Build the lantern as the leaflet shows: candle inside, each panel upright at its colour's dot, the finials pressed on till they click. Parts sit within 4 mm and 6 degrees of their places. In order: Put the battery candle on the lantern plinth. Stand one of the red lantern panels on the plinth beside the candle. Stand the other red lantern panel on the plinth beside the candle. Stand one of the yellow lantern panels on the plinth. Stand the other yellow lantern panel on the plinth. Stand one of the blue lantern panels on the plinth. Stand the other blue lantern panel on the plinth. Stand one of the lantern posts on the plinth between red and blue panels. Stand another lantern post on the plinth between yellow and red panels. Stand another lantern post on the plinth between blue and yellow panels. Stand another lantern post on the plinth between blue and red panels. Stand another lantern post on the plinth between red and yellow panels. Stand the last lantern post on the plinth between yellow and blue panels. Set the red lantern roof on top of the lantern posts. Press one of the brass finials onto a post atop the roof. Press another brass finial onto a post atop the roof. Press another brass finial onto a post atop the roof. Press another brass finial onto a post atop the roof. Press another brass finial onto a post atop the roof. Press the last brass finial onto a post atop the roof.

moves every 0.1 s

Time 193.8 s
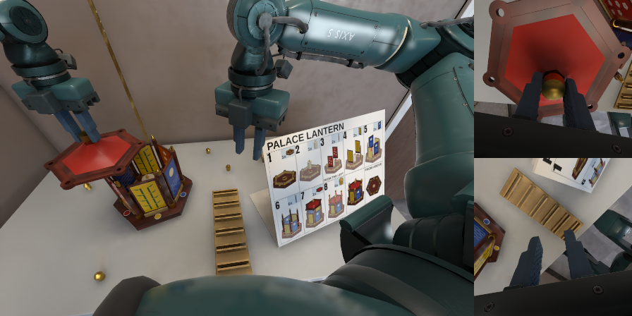C543 R505561318500600500587500450028e578520328 L417563335500600500600500500026e400511260 E472543

R500500500 L537504528501501500500e533506528
L532509523e528509523
L521512515e518508515
L511512508
L504507503
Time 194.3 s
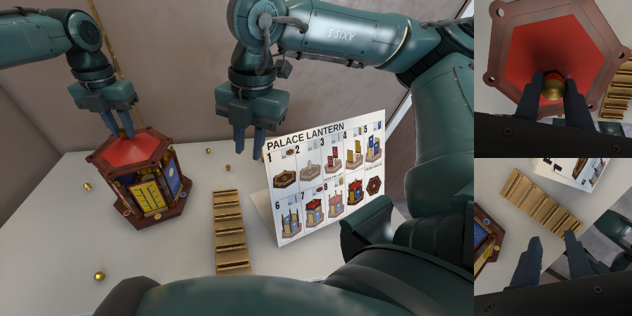C543 R505561318500600500587500450028e579520328 L429569344500600500600500500026e412514270 E472543

L501502501
hold
hold
L501504499
L502507499499500499500
L501507499
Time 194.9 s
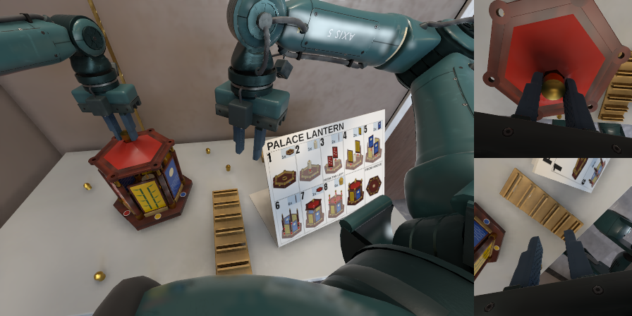C543 R505561318500600500587500450028e579520328 L430571344501600500600499500026e412516271 E472543

L500504500
L500503500
L500504500
L500504499
L500504499
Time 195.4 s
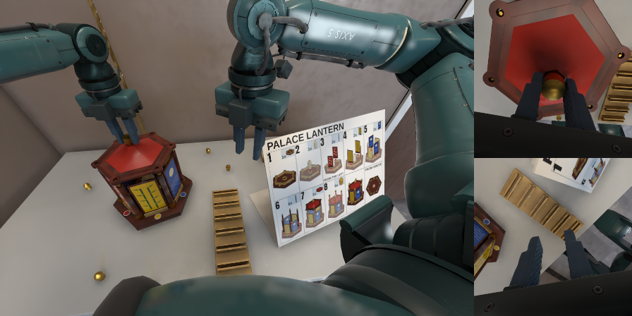C543 R505561318500600500587500450028e579520328 L430573343501600499600499499026e411517271 E472543

hold
hold
hold
L500500500
L500502500
L500505500
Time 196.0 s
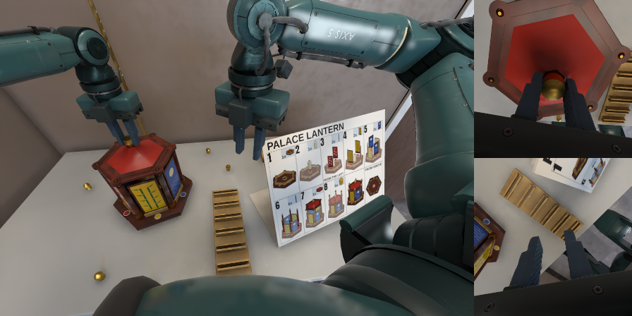C543 R505561318500600500587500450028e579520328 L430574343501600499600499500026e411517271 E472543

L500507500
L500505500
L500503500500500500518
L500502500
hold
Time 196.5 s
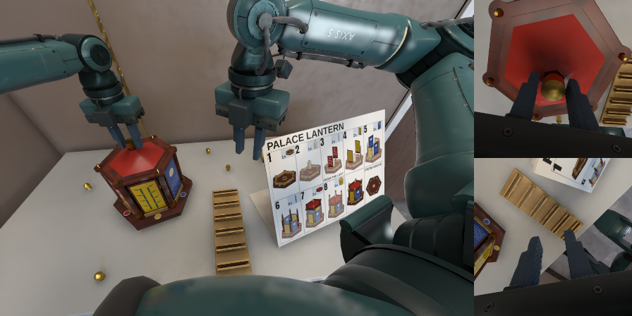C543 R505561318500600500587500450028e578520328 L430577344501600499600499500037e411519271 E472543

hold
L500499500
L500496500
L500491500
L500484500
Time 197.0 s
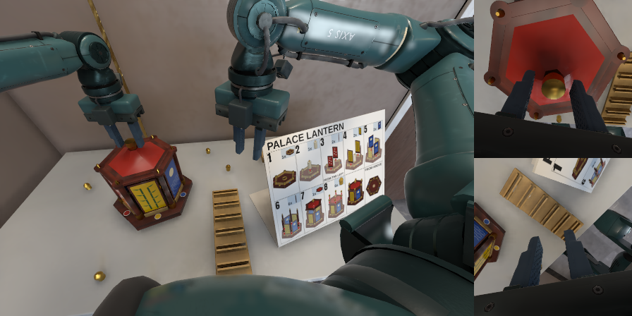C543 R505561318500600500587500450028e579520328 L430575344501600499600499500044e411518271 E472543

L499479500
L492477501501499500500
L483479502502498500500e498490495
L469489504504495500500e491493492
L459501506507493500500
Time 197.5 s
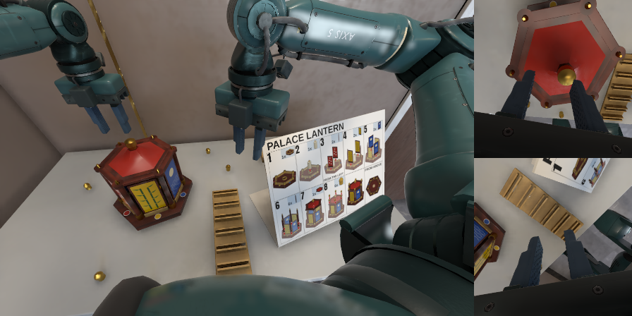C543 R505561318500600500587500450028e578520328 L422565344501600503600499503044e410514269 E472543

L452509507509491501500
L450512507510490501500
L450514507511489502500
L450515508511489503500
L451518508512488503500e482507487
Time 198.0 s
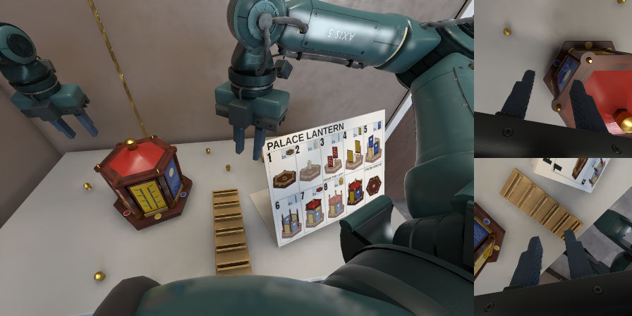C543 R505561318500600500587500450028e579520328 L396572348496598521598500522044e398518262 E472543

L453523507512488503500
L458528506511488504500
L462534506510489505500
L468539505510490505500
L473544504510490504500
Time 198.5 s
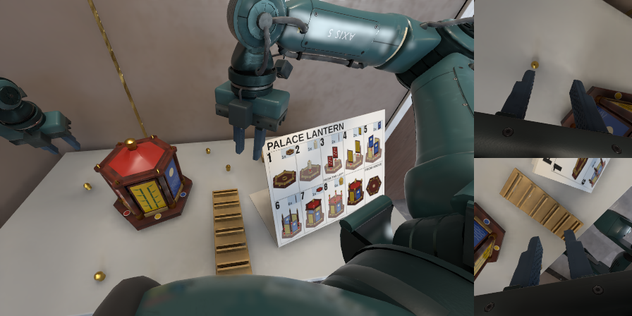C543 R505561318500600500587500450028e579520328 L374588351482591537591500542044e390526257 E472543

L480547503508492503500e496521501
L485548502505494503500e501522505
L491545502503497502500e504522507
L495542501501499501500e505524507
L498531501
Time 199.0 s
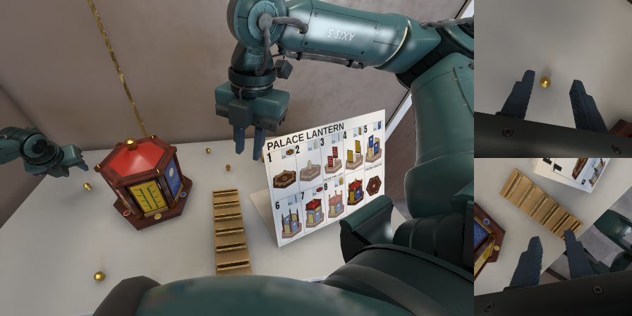C543 R505561318500600500587500450028e579520328 L366612352475587543586500550044e391539259 E472543

L499520500
L500509500
hold
hold
L500500500
L500501500
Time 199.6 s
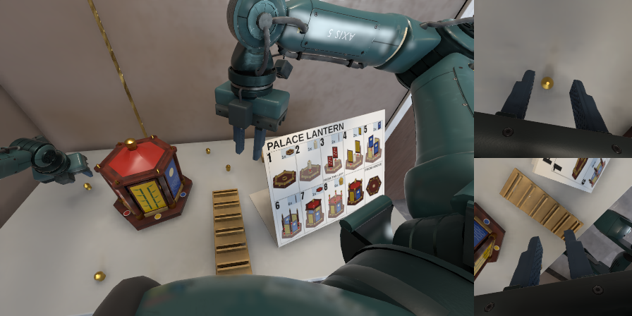C543 R505561318500600500587500450028e579520328 L366618352475587543586500550044e391542260 E472543

L499506500
L498513499
L498520499
L499523499
L499518500
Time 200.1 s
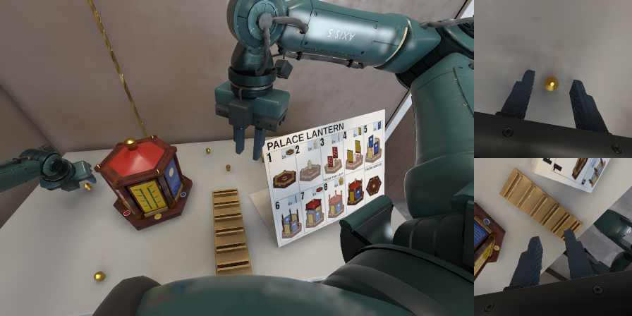C543 R505561318500600500587500450028e579520328 L365627352475587543586500551044e393548261 E472543

L500510500
L500506500
L500504500
hold
hold
